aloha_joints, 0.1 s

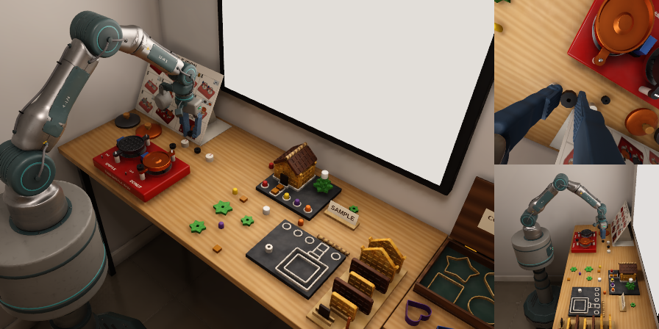R joints -8 42 92 0 45 -11, 626 79 136, 0 0 -100, -32 95 0, 25. Torso joints 271. Base. Camera -185 -1105 1139, 53 56 -63, 73 -68 0
[-0.134, 0.738, 1.610, -0.007, 0.789, -0.188, 0.28, 0.271, 0.000, 0.000, 0.000]

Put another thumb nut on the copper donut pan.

[-0.159, 0.655, 1.786, 0.003, 0.703, -0.153, 0.12, 0.271, 0.000, 0.000, 0.000]
